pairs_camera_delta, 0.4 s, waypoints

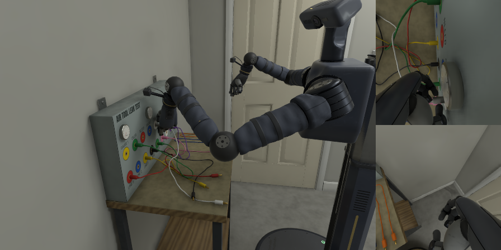R 275 -167 1324, -10 98 -17, -38 12 92, 11, tips 17 28 106, 17 66 108, 6 43 74, -10 40 66, -22 39 60. L -131 0 1006, -40 23 89, -10 -97 21, 9, tips 16 -30 106, 18 -65 107, 6 -45 71, -10 -39 64, -22 -39 56. Base. Camera 1369, -5 -94 -35

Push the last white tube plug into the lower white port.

R: position x=+1 y=+0 z=-1 grip=-1 thumb thumb_x=+0 thumb_y=+0 thumb_z=+0 index index_x=+0 index_y=+0 index_z=+0 middle middle_x=+0 middle_y=+0 middle_z=+0 little little_x=+0 little_y=+0 little_z=+0 | L: position x=+38 y=+13 z=-54 rotation rx=-6.3 ry=+22.2 rz=+10.0 grip=+2 thumb thumb_x=+1 thumb_y=+2 thumb_z=+0 index index_x=+0 index_y=-1 index_z=+0 middle middle_x=+0 middle_y=+1 middle_z=+4 ring ring_x=+0 ring_y=+0 ring_z=+4 little little_x=+1 little_y=+0 little_z=+2
